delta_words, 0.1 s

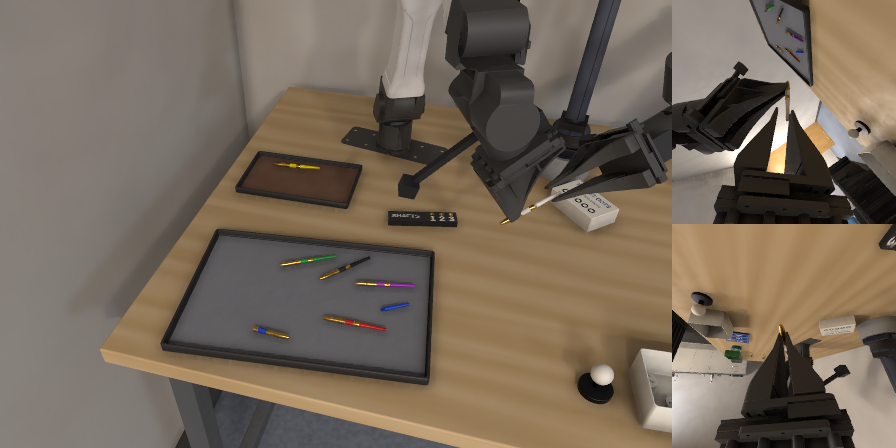R 226 474 586, 58 82 -2, -18 14 97, 5. L 287 450 602, -86 33 -38, 49 71 -51, 16. Camera 1398, 0 64 77, 100 0 0

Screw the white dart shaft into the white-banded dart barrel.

R right 0 close 5 L left 1 up 1 tipaway 21 ccw 11 tipleft 6
